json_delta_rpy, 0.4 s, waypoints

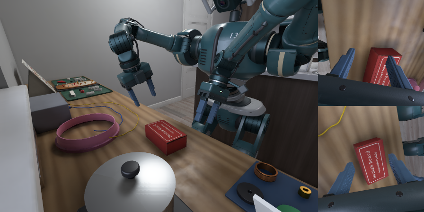R 415 -119 953, -34 4 -94, -93 13 34, 66. L 299 71 891, 40 -5 -92, 91 -13 40, 60. Base. Camera 744 344 1147, -60 -70 -38, -75 66 -3

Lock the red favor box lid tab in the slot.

{"done": true}
